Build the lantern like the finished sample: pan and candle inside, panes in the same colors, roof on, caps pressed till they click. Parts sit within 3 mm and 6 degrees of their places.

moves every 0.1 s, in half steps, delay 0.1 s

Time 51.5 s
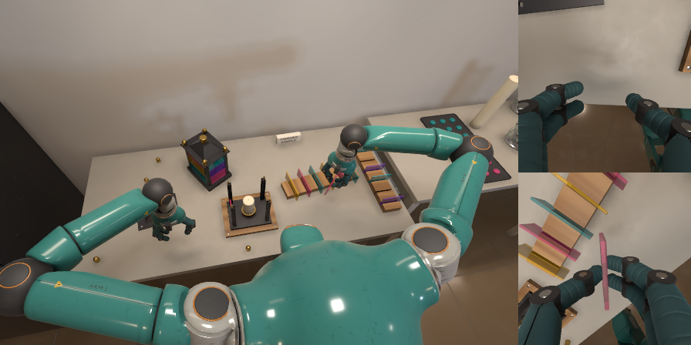C554 R568699390502600507586502449000t500492644i512508646m488507646e642637371 L442706343499600500598501519046t500532645i512469647m488469647e402630282

R404468482503464499500
R404468482503464499500
R402470481503462499500
R402470481501462498500
R402468481501464498500e405482521
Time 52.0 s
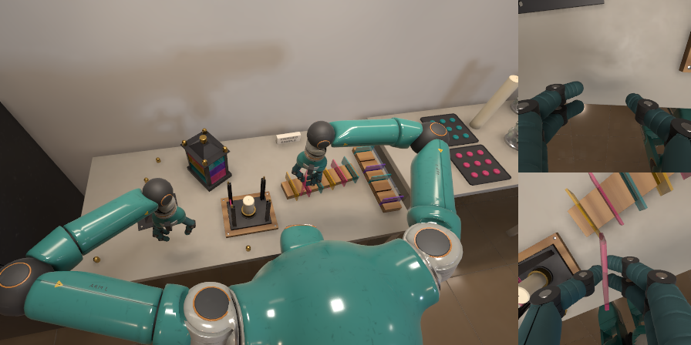C554 R542691386500600509598502481000t500492644i512508646m488507646e619637383 L442707343499600500598501519046t500532645i512469647m488469647e402630282

R405468480503464499500e405478513
R407470481502464501500
R413472483502466501500
R432478486503474499500
R453486491503482499500
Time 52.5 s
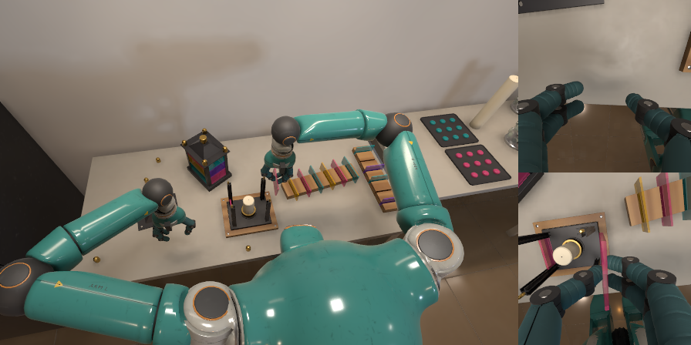C554 R517683381498599511599500514000t500492644i512508646m488507646e594633386 L442707343499600500598501519046t500532645i512469647m488469647e402630282

R477494494
R494498498
hold
hold
hold
